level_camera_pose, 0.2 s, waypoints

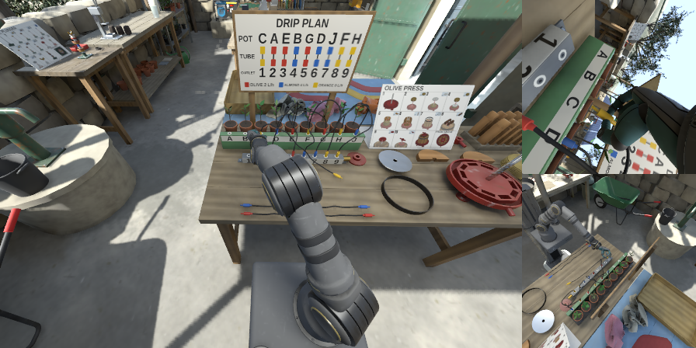R 2 504 650, 49 36 79, -83 -9 56, 1, tips 15 29 89, 16 48 91, 6 38 52. Base. Head 1 50. Camera 1491, 0 77 64, 100 0 0
R501626413549536579417491556001t500500500i500500500m500500500 B500500500 E500500

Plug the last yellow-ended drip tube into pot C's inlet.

R501628432551514585414500552000t502515491i502485490 B500501500
